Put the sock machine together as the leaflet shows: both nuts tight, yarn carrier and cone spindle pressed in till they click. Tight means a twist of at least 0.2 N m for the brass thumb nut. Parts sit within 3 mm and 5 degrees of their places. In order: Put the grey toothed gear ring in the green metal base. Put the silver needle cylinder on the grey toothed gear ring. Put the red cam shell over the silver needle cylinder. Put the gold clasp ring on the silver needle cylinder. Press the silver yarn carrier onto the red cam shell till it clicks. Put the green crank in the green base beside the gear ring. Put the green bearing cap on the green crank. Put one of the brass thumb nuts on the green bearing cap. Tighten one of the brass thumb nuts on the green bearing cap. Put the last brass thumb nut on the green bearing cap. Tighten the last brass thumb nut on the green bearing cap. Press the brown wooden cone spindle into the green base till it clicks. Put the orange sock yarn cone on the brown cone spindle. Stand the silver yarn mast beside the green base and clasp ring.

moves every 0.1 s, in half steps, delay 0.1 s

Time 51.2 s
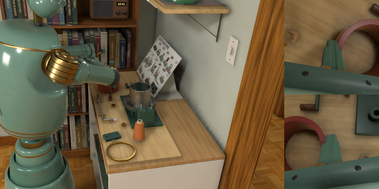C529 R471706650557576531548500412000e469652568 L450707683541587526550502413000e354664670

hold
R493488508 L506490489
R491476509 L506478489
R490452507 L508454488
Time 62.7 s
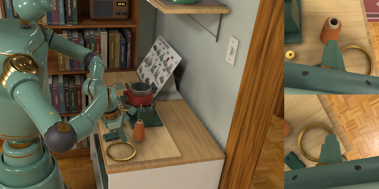C529 R491693498536593498495500400000e443640433 L493693540571571499497502400000e443650612

R491554489 L489554490
R493532494 L493534494
R497514497 L497514497
hold
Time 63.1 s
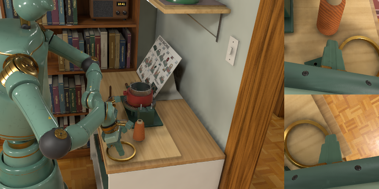C529 R489705496536593498495500400000e439644432 L491706537571570499496502400000e440656608

L498500501
hold
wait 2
R497506497 L498506496
R494516496 L498514495
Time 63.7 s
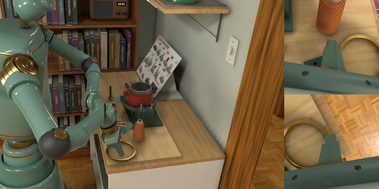C529 R489706496536593498495500400000e439644431 L491707537571571498496502400000e440656608

R493526494498502501500 L494526492
R493534494 L493534490503500501500
R495534498 L496534491
R497528503 L497528493
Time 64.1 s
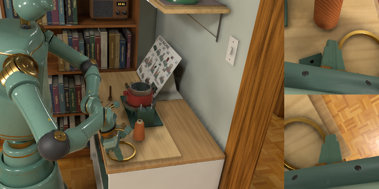C529 R487712495536593497494499400000e438646432 L490712535571571499496503400000e439658606

R498516510 L498516492
R501504513 L499506489
R501500511 L499502487498500501500
R501500513 L498502486
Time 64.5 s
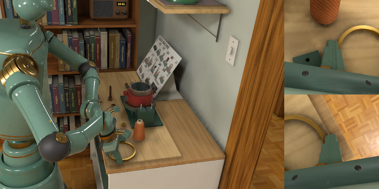C529 R487716495536593497494499400000e438649433 L490716534571571500496504400000e438660603

hold
hold
R499488512 L496490486
R499474512 L497476488
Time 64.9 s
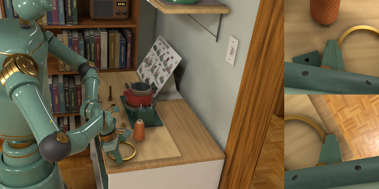C529 R487716495536593496494498400000e439649434 L490716534571571501497504400000e437660602

R499452512 L497452488
R499434512 L495434489
R499424512 L495424489
R499422512 L497420488e517470503
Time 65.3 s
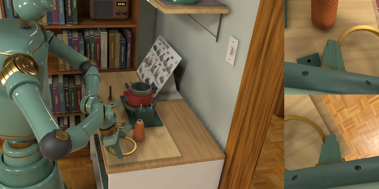C529 R487707495536593495494497400000e440645432 L490708534571571501497504400000e439657604

R499418512 L498418490e518466501
R499418512 L498418490
R500418513 L498416490
R499418518 L498414496496500500500
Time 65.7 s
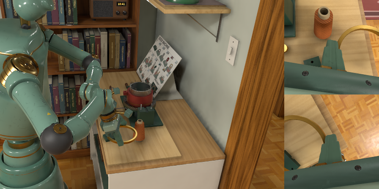C529 R487690495536593495494497400000e441638431 L490691534571571501497504400000e442651605

R506422537504494500500 L500422515496498500500
R515432561504490500500 L502432539496496502500
R522454587504488500500 L508454565498492501500
R526478605504486500500 L511478581497488499500
